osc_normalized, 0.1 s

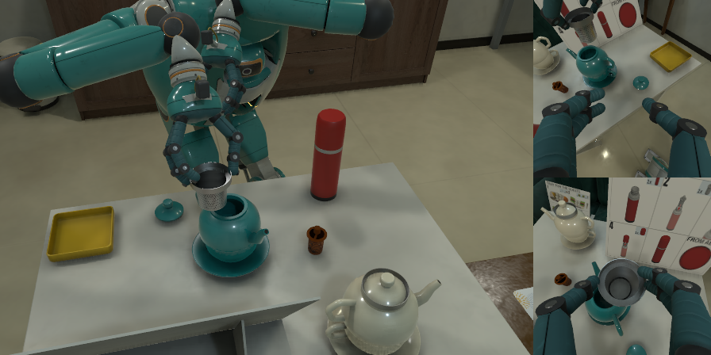R 528 -348 980, 68 -21 -71, -19 -98 11, 57, tips 0 -40 146, 12 29 146, -12 39 147. L 324 -223 961, 47 -55 -69, -84 -51 -16, 52, tips 0 37 145, 12 -32 147, -12 -32 147. Base. Camera 1055 -623 1450, -62 46 -64, 59 81 0

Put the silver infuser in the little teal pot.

[-0.007, 0.047, -0.031, -0.003, -0.002, 0.008, 0.33, 0.000, -0.006, -0.001, 0.000, 0.000, 0.000, 0.000, 0.000, 0.000, 0.009, -0.118, -0.090, -0.005, -0.022, -0.050, 0.26, 0.000, -0.028, -0.003, 0.000, 0.021, -0.003, 0.000, 0.019, -0.003, 0.000, 0.000, 0.000]
